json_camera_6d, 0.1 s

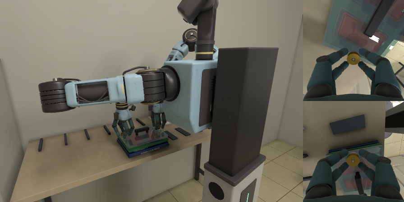R 37 134 923, 2 96 27, 30 25 -92, 23, tips 18 -19 131, 19 19 131, -19 19 131, -19 -20 131. L -138 162 832, 1 96 27, 81 15 -57, 23, tips 19 20 131, 19 -20 131, -19 -19 131, -19 19 131. Base. Camera 1267, -1 -96 -27
{"right": {"position": [0.037, 0.134, 0.923], "rotation": [0.955, -0.097, 0.281, 0.296, 0.252, -0.921], "gripper": 0.023, "thumb": [0.018, -0.019, 0.131], "index": [0.019, 0.019, 0.131], "middle": [-0.019, 0.019, 0.131], "ring": [-0.019, -0.020, 0.131]}, "left": {"position": [-0.138, 0.162, 0.832], "rotation": [0.587, -0.229, 0.776, 0.809, 0.149, -0.568], "gripper": 0.023, "thumb": [0.019, 0.020, 0.131], "index": [0.019, -0.020, 0.131], "middle": [-0.019, -0.019, 0.131], "ring": [-0.019, 0.019, 0.131]}, "base": [0.000, 0.000, 0.000]}

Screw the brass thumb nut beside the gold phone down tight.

{"right": {"position": [0.037, 0.134, 0.924], "rotation": [0.646, -0.213, 0.733, 0.763, 0.165, -0.625], "gripper": 0.022, "thumb": [0.018, -0.019, 0.131], "index": [0.019, 0.019, 0.131], "middle": [-0.019, 0.019, 0.131], "ring": [-0.019, -0.020, 0.131]}, "left": {"position": [-0.138, 0.162, 0.833], "rotation": [0.026, -0.273, 0.962, 1.000, -0.009, -0.029], "gripper": 0.023, "thumb": [0.018, 0.020, 0.131], "index": [0.019, -0.020, 0.131], "middle": [-0.019, -0.020, 0.131], "ring": [-0.019, 0.020, 0.131]}, "base": [0.000, 0.000, 0.000]}
